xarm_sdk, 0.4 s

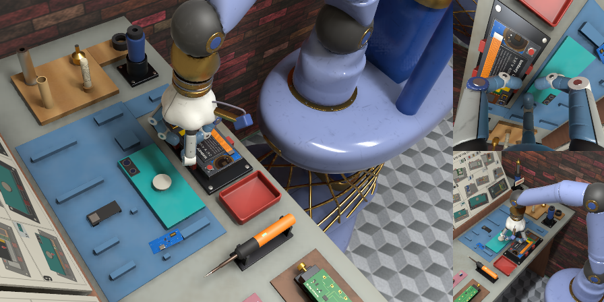R 460 34 48, 5 0 -100, 100 1 5, 23, tips 0 -20 132, 16 10 132, -17 9 132. Camera 760 442 707, -43 -44 -79, -79 60 10
arm.set_servo_cartesian([460.1, 33.9, 47.6, 177.0, 0.0, 90.5])
arm.set_gripper_position(138)
arm.move_thumb(0.0, -20.1, 132.4)
arm.move_index(16.4, 9.6, 132.0)
arm.move_middle(-16.9, 9.5, 132.1)

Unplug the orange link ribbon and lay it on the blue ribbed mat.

arm.set_servo_cartesian([394.7, 27.2, 43.7, 176.1, 0.3, 90.5])
arm.set_gripper_position(150)
arm.move_thumb(0.0, -20.7, 132.9)
arm.move_index(17.3, 10.1, 132.7)
arm.move_middle(-18.2, 10.2, 132.8)
